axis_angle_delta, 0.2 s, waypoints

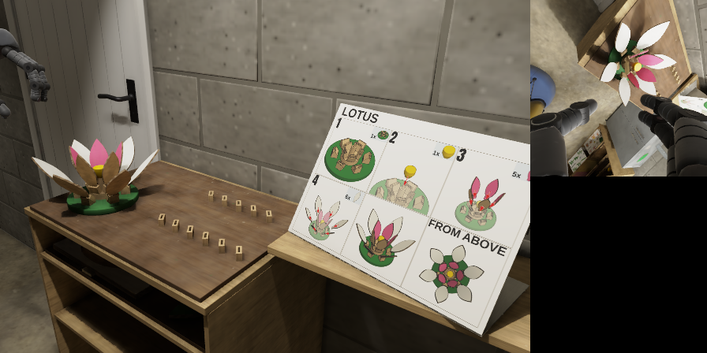R 325 -670 285, -30 -36 -88, -12 -90 41, 69, tips 0 -47 176, 15 45 178, -15 45 178. Base. Camera -790 -1011 511, 90 -21 -38, -22 -98 1

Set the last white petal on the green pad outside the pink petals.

position: 0.2 0.1 0.0; rotation: -0.50 0.87 0.02 0.3; gripper: 7.0; thumb: 0.0 0.0 0.0; index: 0.0 0.1 0.0; middle: 0.0 0.1 0.0
base: 0.0 0.0 0.0
